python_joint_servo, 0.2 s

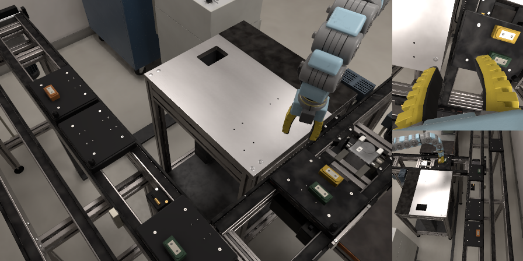R joints 43 32 -29 0 4 -31 -14, 775 5 1052, 0 0 -100, -50 87 0, 53. Torso joints 339. Base. Camera 1352 268 1800, -38 -48 -79, -77 64 -1
arm.servo_j([0.749, 0.551, -0.509, 0.008, 0.067, -0.550, -0.247])
arm.gripper.move(0.053)
torso.move(0.339)
base.move(0.000, 0.000, 0.000)

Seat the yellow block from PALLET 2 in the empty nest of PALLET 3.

arm.servo_j([0.760, 0.548, -0.537, 0.002, 0.063, -0.538, -0.369])
arm.gripper.move(0.052)
